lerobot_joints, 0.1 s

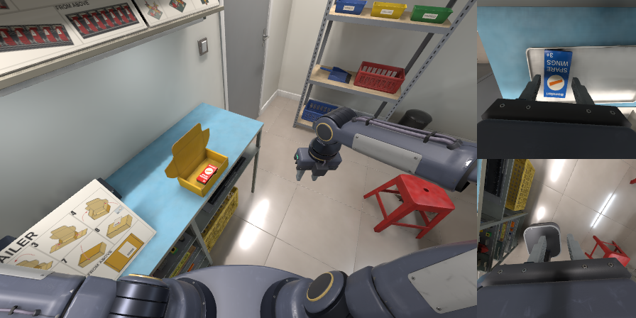R joints 45 15 63 110 -37 69 31, 400 -219 263, 9 0 -100, 0 -100 0, 40. L joints 83 42 15 66 -18 54 -10, 195 729 42, 0 0 -100, 83 -56 1, 60. Torso joints 586. Base. Head 0 49. Camera 50 2 748, 66 0 -75, 0 -100 0
{"right_j1.pos": 45.5, "right_j2.pos": 14.5, "right_j3.pos": 63.1, "right_j4.pos": 109.7, "right_j5.pos": -36.5, "right_j6.pos": 68.9, "right_j7.pos": 31.3, "right_grip.pos": 36, "left_j1.pos": 83.1, "left_j2.pos": 41.8, "left_j3.pos": 14.5, "left_j4.pos": 66.3, "left_j5.pos": -18.3, "left_j6.pos": 54.5, "left_j7.pos": -9.9, "left_grip.pos": 54, "t1.pos": 586.5, "forward.pos": 0.0, "left.pos": 0.0, "turn_left.pos": 0.0, "pan.pos": -0.1, "tilt.pos": 48.7}

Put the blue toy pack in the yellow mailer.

{"right_j1.pos": 45.5, "right_j2.pos": 14.5, "right_j3.pos": 63.1, "right_j4.pos": 109.7, "right_j5.pos": -36.5, "right_j6.pos": 68.9, "right_j7.pos": 31.3, "right_grip.pos": 36, "left_j1.pos": 82.9, "left_j2.pos": 43.4, "left_j3.pos": 14.0, "left_j4.pos": 66.3, "left_j5.pos": -18.5, "left_j6.pos": 52.8, "left_j7.pos": -9.8, "left_grip.pos": 54, "t1.pos": 586.5, "forward.pos": 0.0, "left.pos": 0.0, "turn_left.pos": 0.0, "pan.pos": -0.2, "tilt.pos": 48.7}
